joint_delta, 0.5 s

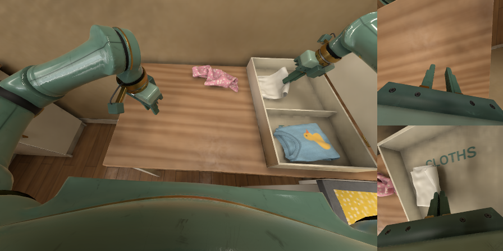R joints 79 55 -63 73 117 -98 -137, 599 -391 67, 15 24 -96, 1 -97 -24, 3. L joints 75 40 -64 129 125 -133 100, 405 144 99, 5 -5 -100, 50 86 -2, 26. Torso joints 247. Base. Head 3 64. Camera 168 3 460, 44 3 -90, 6 -100 0

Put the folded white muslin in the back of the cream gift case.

R473501512465493526444497
